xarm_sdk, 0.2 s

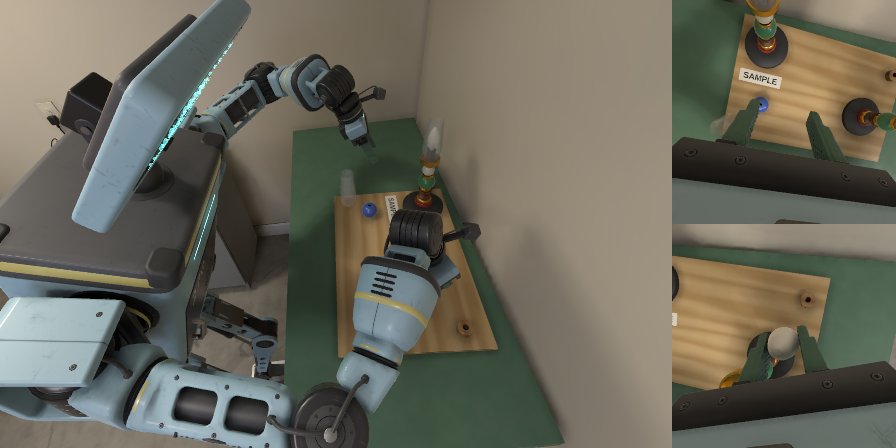R 610 -39 1000, 38 15 -91, 36 -93 -1, 33. L 505 325 1075, 41 -1 -91, -1 -100 0, 58. Base. Camera 419 -413 1598, -3 68 -74, 100 -4 -8
right.set_servo_cartesian([609.7, -39.5, 999.7, -179.5, -23.9, 20.7])
right.set_gripper_position(255)
left.set_servo_cartesian([504.7, 324.9, 1074.7, 179.8, -24.4, -0.3])
left.set_gripper_position(451)
base.move(0.0, 0.0, 0.0)

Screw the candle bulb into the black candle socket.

right.set_servo_cartesian([574.8, -26.1, 1034.9, -179.7, -23.2, 22.7])
right.set_gripper_position(210)
left.set_servo_cartesian([504.7, 324.7, 1074.5, 179.8, -24.5, -0.3])
